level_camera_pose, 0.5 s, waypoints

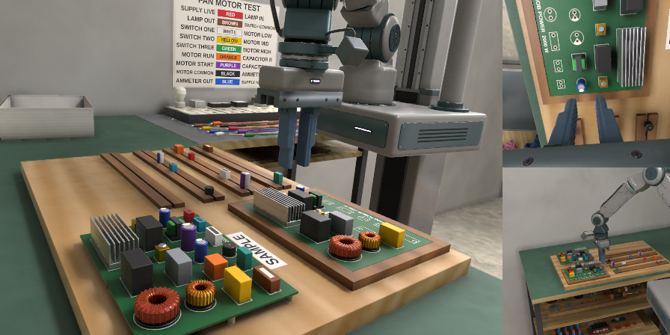R 67 127 524, -1 100 1, -82 0 -57, 20. Camera 216, 2 26 96, 100 -6 0
R517532381499600501418500443020

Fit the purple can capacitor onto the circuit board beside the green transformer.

R502534390500600500417500444028
